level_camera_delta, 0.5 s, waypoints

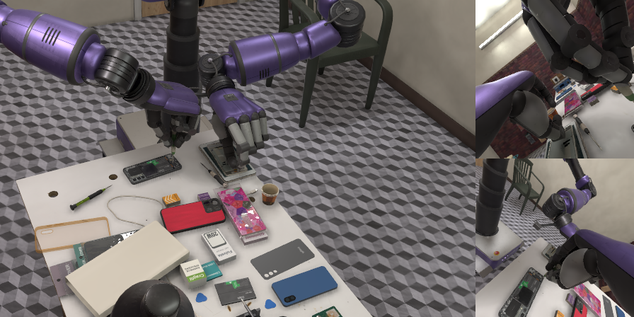R -104 1012 1292, 6 100 3, 80 -7 59, 0, tips 28 70 217, 42 92 219, 11 91 219, -18 75 98, -39 73 89. L 93 1066 1246, 25 78 -57, -31 62 72, 12, tips 29 -54 196, 30 -110 198, 11 -76 130, -17 -70 116, -37 -69 104. Camera 1126, 5 64 77, 100 -8 0

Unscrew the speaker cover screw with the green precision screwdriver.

R500498504500558496500t500510497i498494498m500497498r499500500l501500500 L501500500500500500499t500500500i500500500m500500500r500500500l500500499
